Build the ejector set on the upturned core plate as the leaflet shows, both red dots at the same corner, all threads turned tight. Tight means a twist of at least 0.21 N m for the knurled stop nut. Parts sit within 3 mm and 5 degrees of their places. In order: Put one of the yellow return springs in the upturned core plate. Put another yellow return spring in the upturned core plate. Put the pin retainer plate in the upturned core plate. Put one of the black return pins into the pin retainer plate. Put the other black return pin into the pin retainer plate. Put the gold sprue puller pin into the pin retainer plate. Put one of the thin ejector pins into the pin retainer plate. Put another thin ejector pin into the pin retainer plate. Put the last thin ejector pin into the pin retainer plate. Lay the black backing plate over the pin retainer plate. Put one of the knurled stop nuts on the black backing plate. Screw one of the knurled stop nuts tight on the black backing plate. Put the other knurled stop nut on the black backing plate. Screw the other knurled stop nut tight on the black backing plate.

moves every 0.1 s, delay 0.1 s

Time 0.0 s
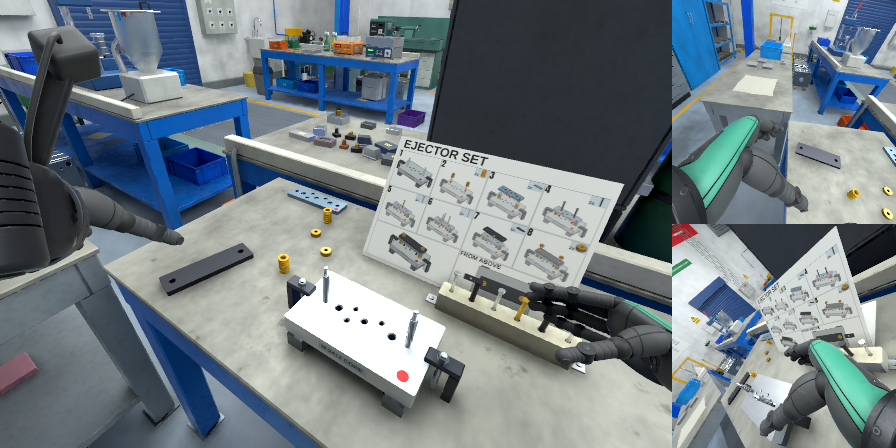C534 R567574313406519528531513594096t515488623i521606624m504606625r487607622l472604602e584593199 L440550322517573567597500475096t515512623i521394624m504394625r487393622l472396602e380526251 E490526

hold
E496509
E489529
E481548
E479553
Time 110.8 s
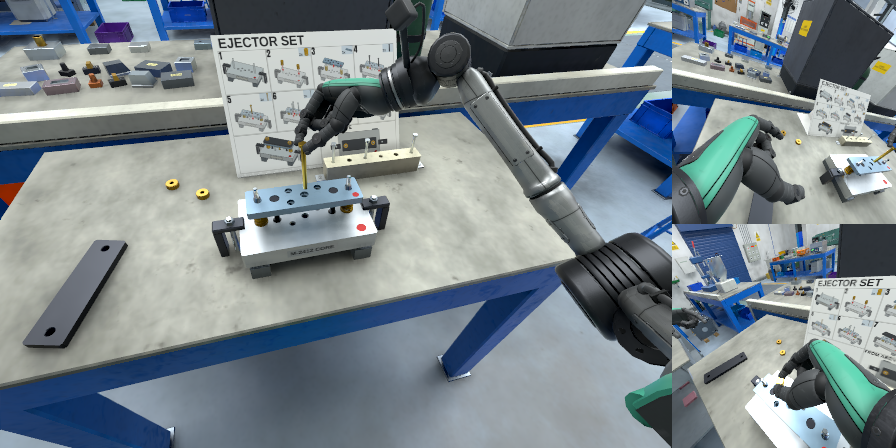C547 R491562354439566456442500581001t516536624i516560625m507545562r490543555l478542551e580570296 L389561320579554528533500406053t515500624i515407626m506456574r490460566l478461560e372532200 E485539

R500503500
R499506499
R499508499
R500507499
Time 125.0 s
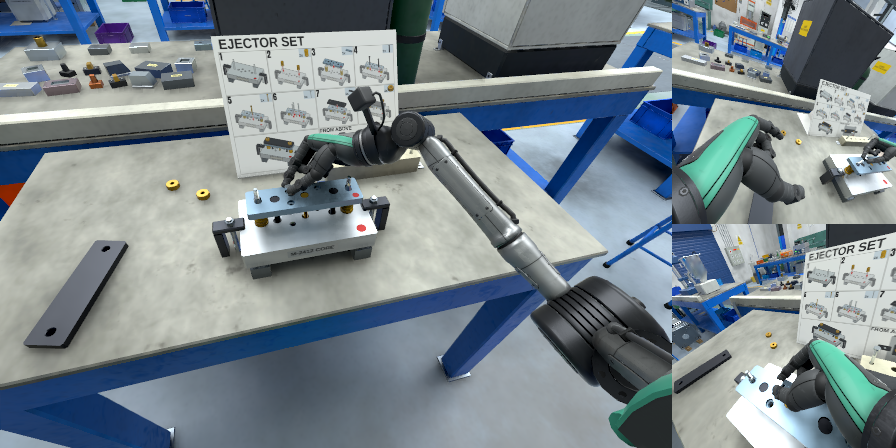C547 R483585357434566464452500588001t517534625i516556626m506545563r490543556l478542551e575582289 L389561320579554528533500406053t515500624i515407626m506456574r490460566l478461560e372532201 E485539

Rt500499500
Rt500498500i500502500
Rt500498500i500503500
Rt499494500i498508500m500500502r500499501l500499501
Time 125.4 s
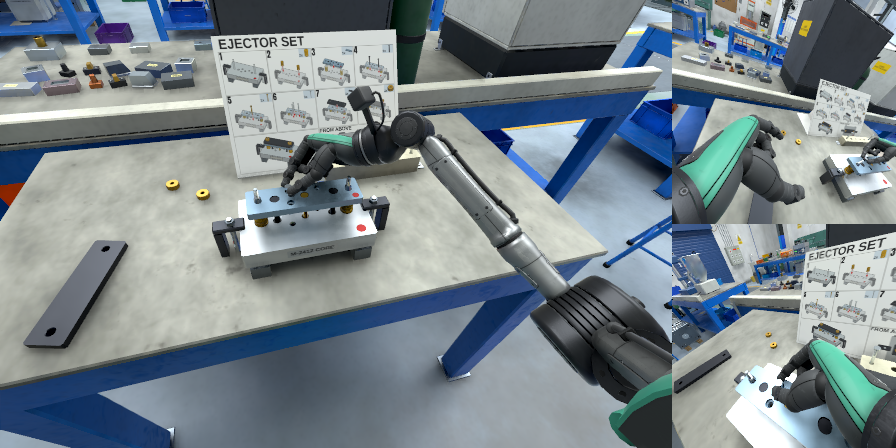C547 R483585357434566464452500588004t517532625i516557626m506545563r490543556l478542551e575582289 L389561320579554528533500406053t515500624i515407626m506456574r490460566l478461560e372532200 E485539

Rt498489500i498514499m500499505r500499502l500500503
Rt498489499i498515498m500499504r500498506l500499504
Rt498490499i499508499m500498505r500499504l501498506
Ri500500501m500498504r501497504
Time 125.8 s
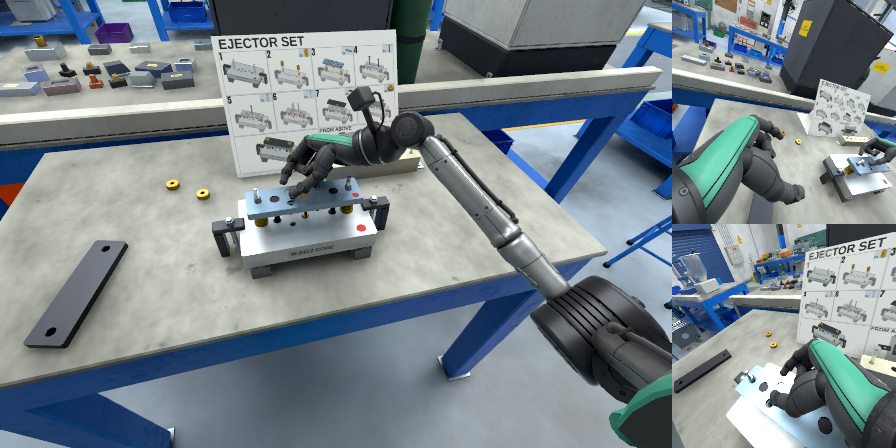C547 R483585357434566464452500588019t517523624i515571624m506544568r490541560l478541555e575582289 L389561320579554528533500406053t515500624i515407626m506456574r490460566l478461560e372532200 E485539

Rt497496500i500497501m500500503r500498503l501500502
Rm500500502r500499503l501500502
Rt497499501i500498500m500500502
R501498500t497500501m500500502
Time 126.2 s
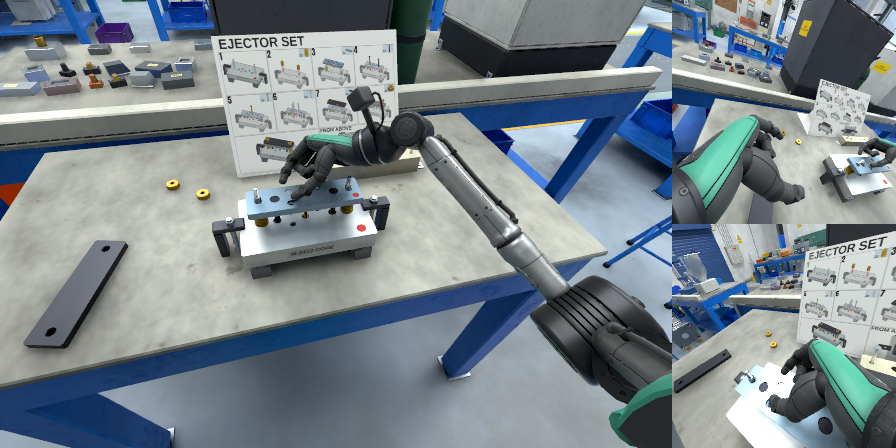C547 R483585357434566464452500588021t516519624i515569626m506542572r490539564l479540559e575582289 L389561320579554528533500406053t515500624i515407626m506456574r490460566l478461560e372532200 E485539

R502487503500501500500r500501501
R506478509500504500500t497501500m500501501r500501501
R515486524500513500500t500504500m500501501r500501501
R525502540500521500500t502505500m500501501
